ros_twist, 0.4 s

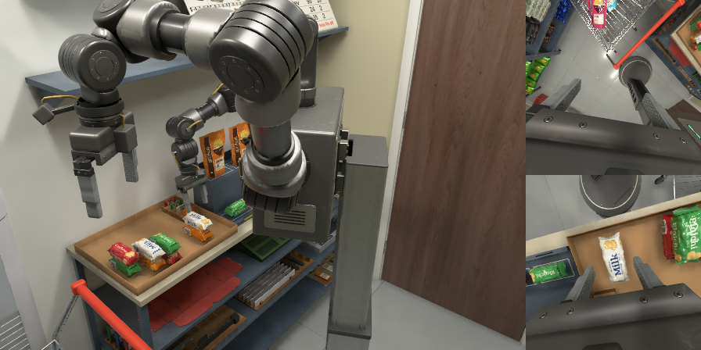R 455 -304 1000, -18 10 -98, 47 88 0, 69. L 296 447 1474, 0 0 -100, 0 -100 0, 110. Base. Camera -71 1017 1822, 19 -87 -45, -98 -21 0

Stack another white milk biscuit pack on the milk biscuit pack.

right_twist: {linear: {x: 0.002, y: -0.002, z: -0.032}, angular: {x: 0.00, y: 0.00, z: 0.02}}
right_gripper: {position: 0.069}
left_twist: {linear: {x: 0.000, y: 0.000, z: 0.000}, angular: {x: 0.00, y: 0.00, z: 0.00}}
left_gripper: {position: 0.110}
cmd_vel: {linear: {x: 0.000, y: 0.000}, angular: {z: 0.000}}
